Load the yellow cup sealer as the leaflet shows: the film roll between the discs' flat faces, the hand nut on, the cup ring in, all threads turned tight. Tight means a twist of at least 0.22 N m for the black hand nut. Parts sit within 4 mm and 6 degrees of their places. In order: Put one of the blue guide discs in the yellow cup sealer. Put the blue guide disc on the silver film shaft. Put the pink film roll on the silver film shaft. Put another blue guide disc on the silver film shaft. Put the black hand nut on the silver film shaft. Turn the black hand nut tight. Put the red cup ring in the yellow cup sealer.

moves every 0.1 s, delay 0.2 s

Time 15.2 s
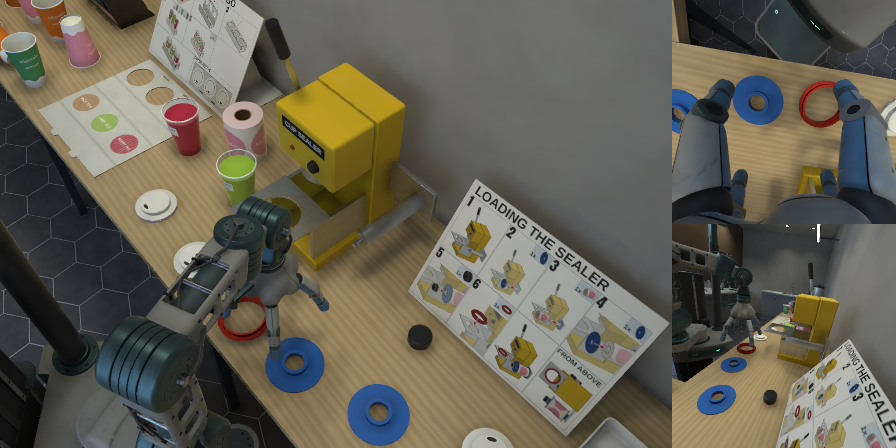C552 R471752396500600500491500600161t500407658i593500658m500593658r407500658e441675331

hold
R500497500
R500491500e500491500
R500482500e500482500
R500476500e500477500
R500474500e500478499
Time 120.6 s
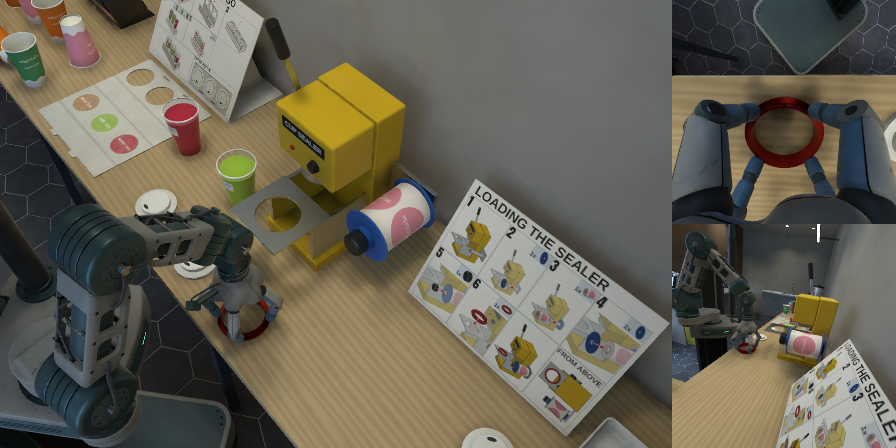C552 R452779408500600500507500600091t500446657i555500658m500556657r445500658e421664366

R488464504498501501500
R479456508496502502500
R479451515497500501500
R482449519499497499500
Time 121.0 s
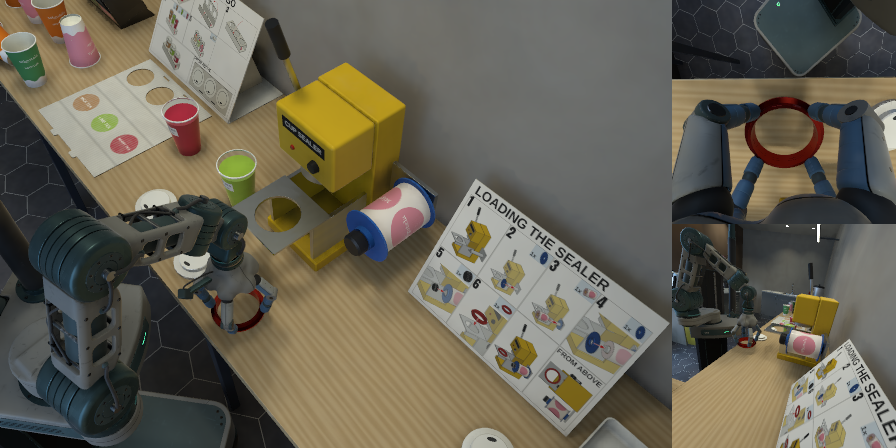C552 R447765410499600497509503600091t500446657i555500658m500556657r445500658e415661361

R486449523500495497500
R489450526501494495500
R495453530502494495500
R502458533503495496500
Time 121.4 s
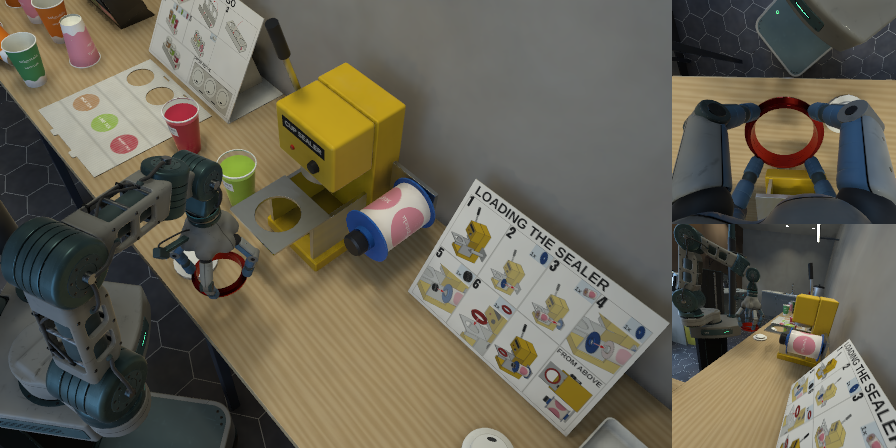C552 R441744419504600498503502600091t500446657i555500658m500556657r445500658e411659357

R517473537503498497500
R531489539503501498500
R540505538503504500500
R543514533503505501500
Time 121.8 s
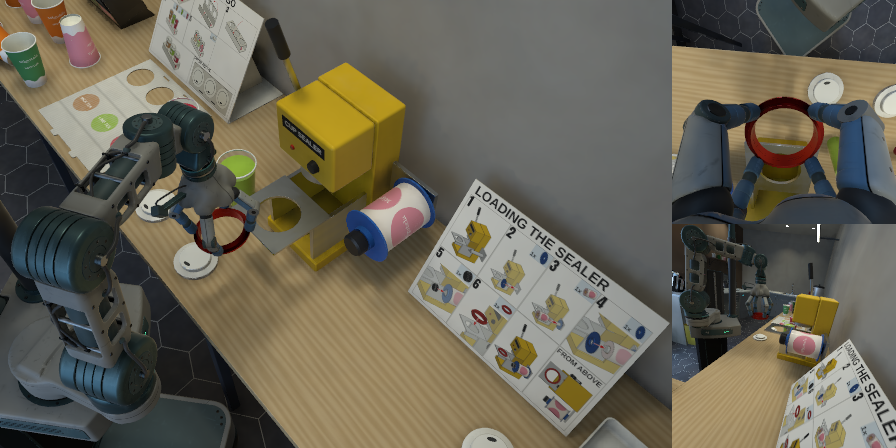C552 R447732434508600502500498600091t500446657i555500658m500556657r445500658e415659367

R541517529503504501500
R537515526502503500500
R528510521502502500500
R519506515e513511515
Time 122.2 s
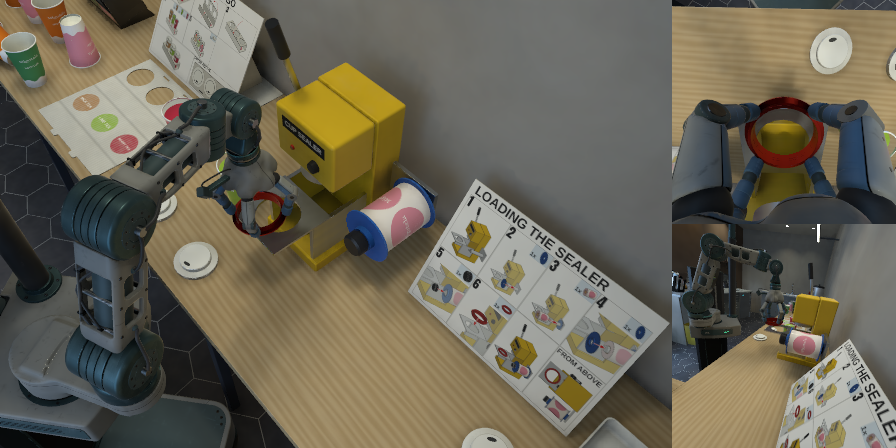C552 R464738446506600504506495600091t500446657i555500658m500556657r445500658e424664382

R510503508
hold
hold
hold
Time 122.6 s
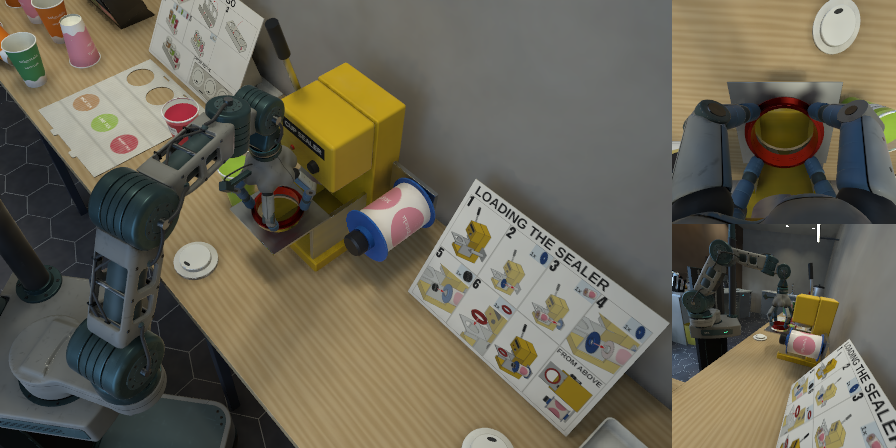C552 R469740451506600505506494600091t500446657i555500658m500556657r445500658e428667386

R499502499
R499505499
R498505498
R497504498
